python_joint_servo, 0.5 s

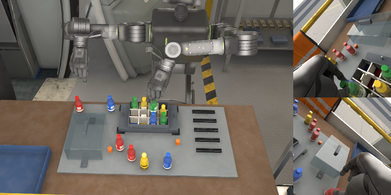R joints 124 90 -78 115 -91 88 -155, 400 -428 214, 6 0 -100, 100 0 6, 20, tips 15 23 125, 15 71 125, 6 44 75, -10 40 66, -22 39 60. L joints 126 8 -95 97 80 -65 66, 472 -126 169, 7 -3 -100, -86 50 -8, 4, tips 16 -33 124, 17 -57 126, 7 -45 63, -10 -43 56, -22 -42 51. Torso joints 204. Base. Camera 1336 -132 1087, -69 -2 -73, -3 100 0
right.servo_j([2.164, 1.577, -1.361, 2.014, -1.583, 1.541, -2.705])
right.gripper.move(0.020)
right.move_thumb(0.015, 0.023, 0.125)
right.move_index(0.015, 0.071, 0.125)
right.move_middle(0.006, 0.044, 0.075)
right.move_ring(-0.010, 0.040, 0.066)
right.move_little(-0.022, 0.039, 0.060)
left.servo_j([2.193, 0.136, -1.666, 1.686, 1.394, -1.142, 1.148])
left.gripper.move(0.004)
left.move_thumb(0.016, -0.033, 0.124)
left.move_index(0.017, -0.057, 0.126)
left.move_middle(0.007, -0.045, 0.063)
left.move_ring(-0.010, -0.043, 0.056)
left.move_little(-0.022, -0.042, 0.051)
torso.move(0.204)
base.move(0.000, 0.000, 0.000)

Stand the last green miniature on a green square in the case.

right.servo_j([2.165, 1.577, -1.361, 2.014, -1.582, 1.542, -2.705])
right.move_thumb(0.015, 0.022, 0.125)
right.move_index(0.015, 0.072, 0.125)
right.move_little(-0.021, 0.039, 0.060)
left.servo_j([2.107, 0.133, -1.736, 1.757, 1.242, -1.094, 1.268])
left.gripper.move(0.000)
left.move_thumb(0.019, -0.046, 0.120)
left.move_index(0.019, -0.043, 0.121)
left.move_middle(0.006, -0.045, 0.063)
left.move_little(-0.021, -0.042, 0.051)
